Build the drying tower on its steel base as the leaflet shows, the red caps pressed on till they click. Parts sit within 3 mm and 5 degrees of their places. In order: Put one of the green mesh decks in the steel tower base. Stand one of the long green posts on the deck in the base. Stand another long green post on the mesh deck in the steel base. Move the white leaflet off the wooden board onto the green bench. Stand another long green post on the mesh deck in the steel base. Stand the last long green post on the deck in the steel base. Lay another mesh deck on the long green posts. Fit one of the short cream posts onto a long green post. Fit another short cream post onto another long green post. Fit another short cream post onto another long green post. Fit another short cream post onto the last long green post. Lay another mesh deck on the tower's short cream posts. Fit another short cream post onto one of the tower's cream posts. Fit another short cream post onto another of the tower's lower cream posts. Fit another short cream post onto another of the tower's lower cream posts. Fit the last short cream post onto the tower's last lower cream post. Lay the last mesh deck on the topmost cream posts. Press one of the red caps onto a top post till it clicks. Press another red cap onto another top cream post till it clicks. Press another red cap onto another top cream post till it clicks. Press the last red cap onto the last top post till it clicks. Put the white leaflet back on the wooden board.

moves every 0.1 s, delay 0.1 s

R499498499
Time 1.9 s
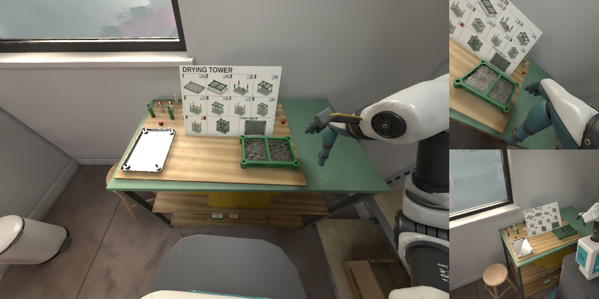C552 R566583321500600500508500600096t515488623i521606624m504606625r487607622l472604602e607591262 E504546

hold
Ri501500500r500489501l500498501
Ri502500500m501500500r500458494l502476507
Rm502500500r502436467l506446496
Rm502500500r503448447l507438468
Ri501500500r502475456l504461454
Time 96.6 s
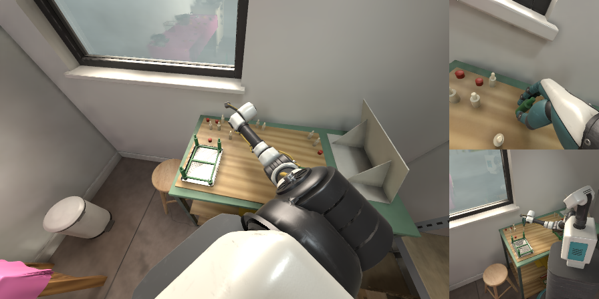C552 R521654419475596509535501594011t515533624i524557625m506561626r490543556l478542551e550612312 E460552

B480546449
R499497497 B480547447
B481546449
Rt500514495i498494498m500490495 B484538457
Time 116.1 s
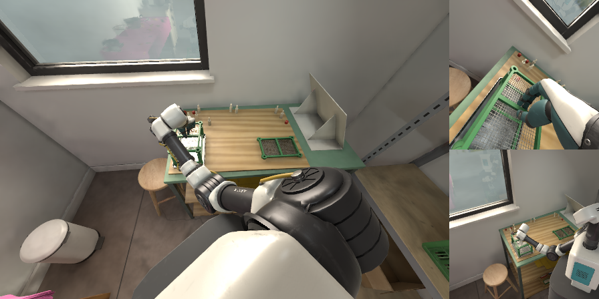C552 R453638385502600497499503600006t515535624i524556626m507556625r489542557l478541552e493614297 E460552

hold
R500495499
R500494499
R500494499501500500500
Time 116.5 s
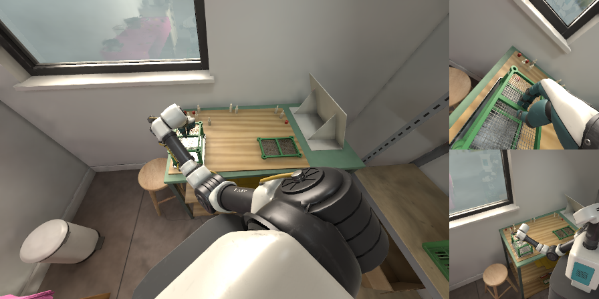C552 R453637384502600497499503600006t515535624i524556626m507556625r489542557l478541552e492614297 E460552

R500497498502500500500
R500498498503500500500
R500499498503500500500
R500500498
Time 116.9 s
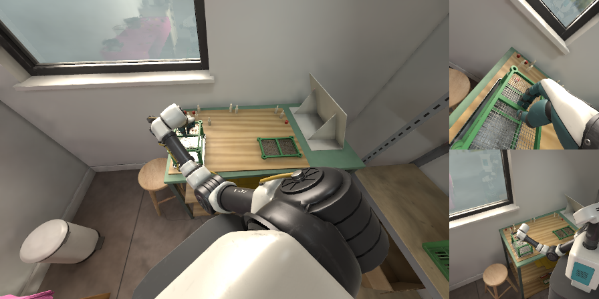C552 R453637385502600499499501600006t515535624i524556626m507556625r489542557l478541552e492615296 E460552

R499501498
hold
hold
hold
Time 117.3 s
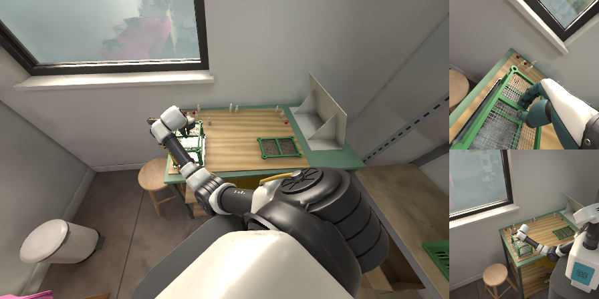C552 R453637384502600501499499600006t515535624i524556626m507556625r489542557l478541552e493615295 E460552

hold
R500499499
hold
R500500499
R500500498
R500500498
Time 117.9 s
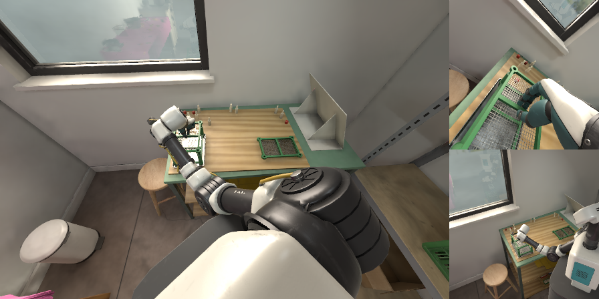C552 R453638385502600501498499600006t515535624i524556626m507556625r489542557l478541552e493615295 E460552

R500500498
R500500499
R500500499
R500500499
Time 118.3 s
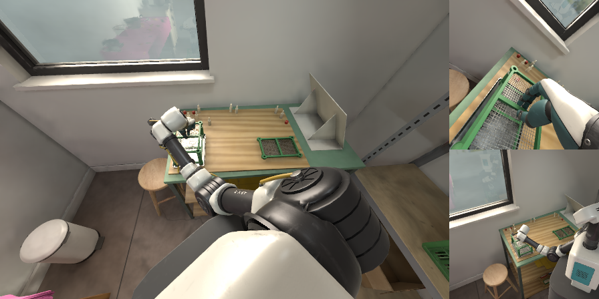C552 R453639384502600501499499600006t515535624i524556626m507556625r489542557l478541552e493615295 E460552

R500500499
R500500499
R500500498
R500500498
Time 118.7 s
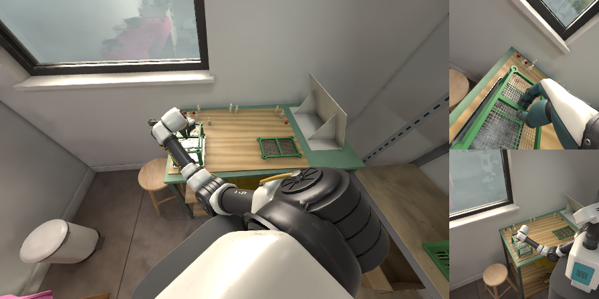C552 R453640385502600501499499600006t515535624i524556626m507556625r489542557l478541552e493616295 E460552

R500500498
R500500499
R500500499
R500500499
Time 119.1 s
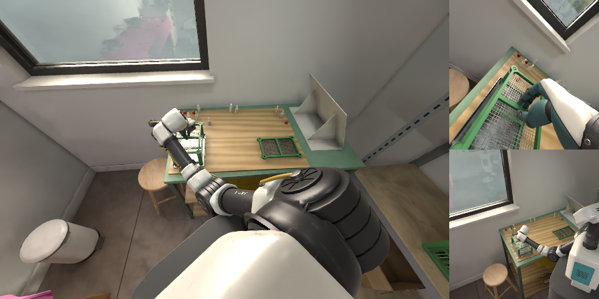C552 R453640384502600501499499600006t515535624i524556626m507556625r489542557l478541552e493616295 E460552

R500500498
R500500498
R500500499t502509497
R500500499
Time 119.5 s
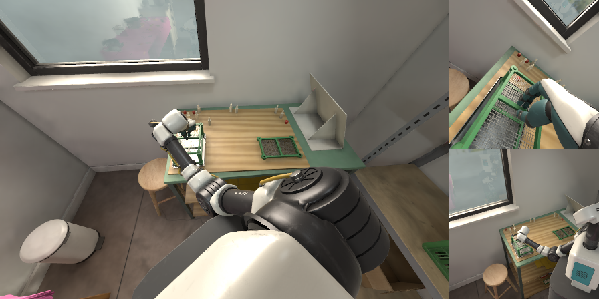C552 R453641384502600501499499600006t515535624i524556626m507556625r489542557l478541552e494616295 E460552

R500500499
R500500498
R500500498
R499500498
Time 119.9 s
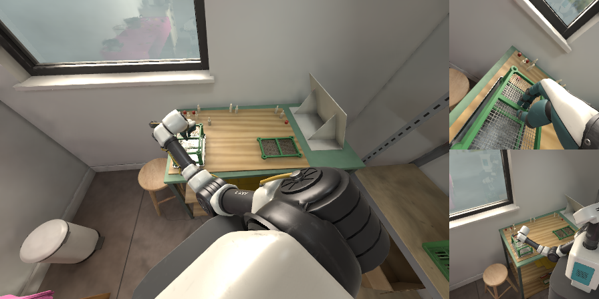C552 R453642385502600501499499600006t516535624i524556626m507556625r489542557l478541552e494616294 E460552

R499500499
R500500499
R500500499
hold
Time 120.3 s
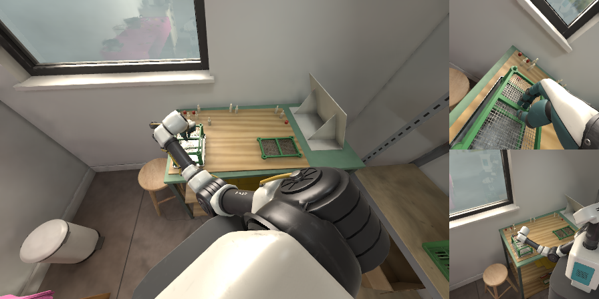C552 R453643385502600501499499600006t516535624i524556626m507556625r489542557l478541552e494616294 E460552

R500500498
R500500498
R500500499
R500501499
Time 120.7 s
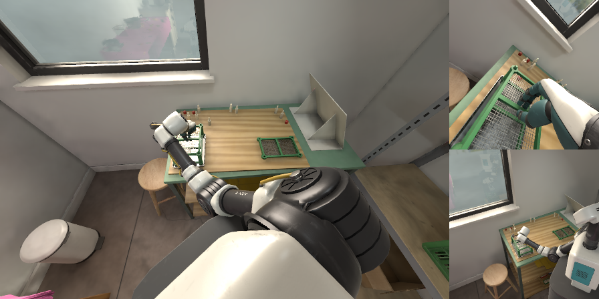C552 R453644384502600501499499600006t516535624i524555626m507556625r489542557l478541552e494616294 E460552

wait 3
R500499498
hold
R499498498
R499497499
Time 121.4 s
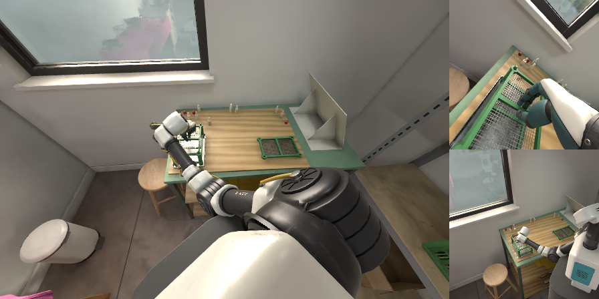C552 R453644385502600501499499600006t515535624i524555626m507556625r489542557l478541552e494616294 E460552

R500497500
hold
R501496499
R501496498
